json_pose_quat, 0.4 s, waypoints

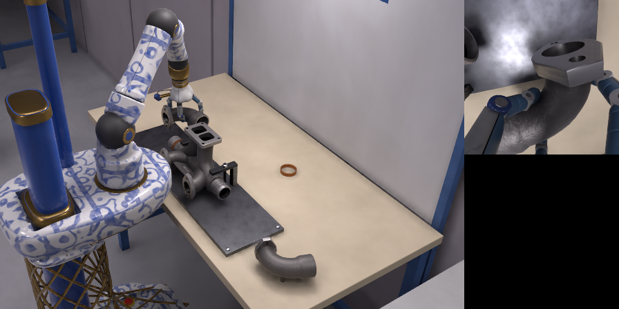R 440 312 102, 8 6 -100, 66 75 10, 78, tips 0 -10 148, 57 34 147, -56 32 147. Base. Camera -395 -1320 1231, 44 68 -58, 85 -53 2
{"arm": {"position": [0.440, 0.312, 0.102], "rotation": [0.027, 0.352, 0.935, 0.041], "gripper": 0.078, "thumb": [0.000, -0.010, 0.148], "index": [0.057, 0.034, 0.147], "middle": [-0.056, 0.032, 0.147]}, "base": [0.000, 0.000, 0.000]}

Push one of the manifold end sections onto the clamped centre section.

{"arm": {"position": [0.355, 0.343, 0.102], "rotation": [0.024, 0.379, 0.925, 0.032], "gripper": 0.064, "thumb": [-0.001, 0.015, 0.132], "index": [0.027, 0.013, 0.145], "middle": [-0.024, 0.008, 0.143]}}
